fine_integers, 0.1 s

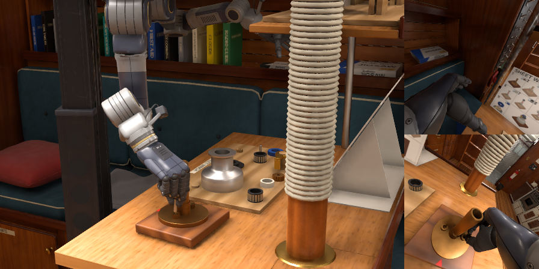R 220 -467 937, 4 8 -100, 87 -49 0, 0, tips 16 38 124, 16 56 125, 7 44 64, -10 43 57, -22 41 52. L 524 250 1155, 41 -58 -71, -82 -57 0, 96, tips 15 12 123, 21 -106 124, 4 -106 125, -13 -107 122, -28 -104 102. Base. Camera 376 -1602 1440, -8 95 -29, 100 8 -1
22042,-46656,93748,-26726,-15576,-1180,0,1567,3773,12394,1612,5570,12508,686,4435,6392,-1010,4292,5682,-2168,4122,5192,52442,25011,115455,23160,-12124,9640,9600,1505,1198,12309,2110,-10565,12424,399,-10618,12530,-1255,-10691,12154,-2814,-10436,10222,0,0,0

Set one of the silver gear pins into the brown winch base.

22039,-46621,93434,-26723,-15583,-1175,0,1675,4762,12097,1812,4570,12208,684,4535,6250,-1016,4324,5624,-2157,4186,5190,52445,25010,115453,23159,-12128,9651,9600,1501,1195,12310,2112,-10563,12425,399,-10616,12531,-1257,-10692,12153,-2816,-10435,10223,4,2,0
